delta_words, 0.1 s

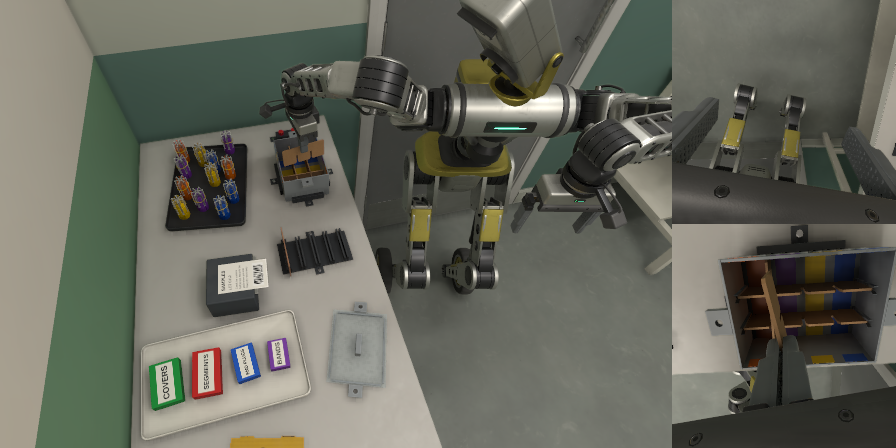R -78 787 814, 1 100 0, -40 0 92, 1. L 412 634 451, 0 100 0, -100 0 0, 110. Base. Camera 934, 1 81 58, 100 -1 0

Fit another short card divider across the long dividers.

R left 10 away 20 cw 8 close 1 L right 0 B500500500
